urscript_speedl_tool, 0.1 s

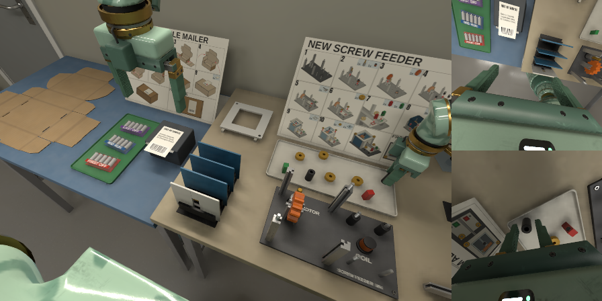R 449 498 332, 0 100 0, -61 0 -79, 35. L -138 250 344, 0 100 0, 92 0 -39, 110. Base. Camera 1384, 0 76 65, 100 0 0

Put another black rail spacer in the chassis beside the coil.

speedl(in_tool([0.000, 0.000, 0.000, 0.00, 0.00, 0.00]), a=5) # right
rq_move(255) # right
speedl(in_tool([0.000, 0.000, 0.000, 0.00, 0.00, 0.00]), a=5) # left
rq_move(0) # left
set_base([0.000, 0.000, 0.00])
